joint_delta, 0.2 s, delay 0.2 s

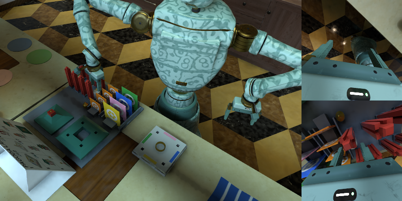R joints 29 109 -56 133 91 -60 -94, 276 -445 98, 4 -3 -100, -55 -84 0, 52. L joints 91 75 -93 136 -130 101 -150, 348 296 148, -1 -1 -100, 0 -100 1, 110. Torso joints 288. Base. Camera 1108 12 1009, -66 -12 -74, -23 97 5

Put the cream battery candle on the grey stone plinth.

R492482493492477503511500
